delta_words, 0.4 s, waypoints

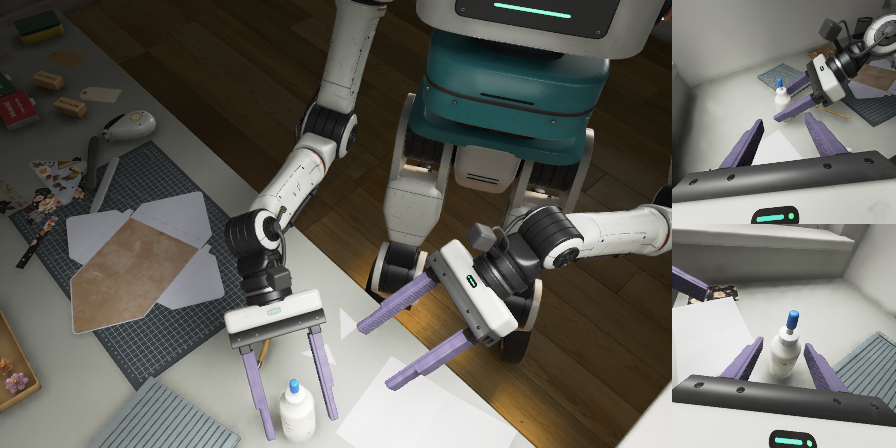R -46 815 313, 26 58 -78, -95 0 -31, 76. L 61 737 372, -78 53 -33, -39 0 92, 76. Camera 873, 0 78 62, 100 0 0

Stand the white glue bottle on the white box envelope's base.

R down 8 near 1 tipaway 0 L right 0 cw 1
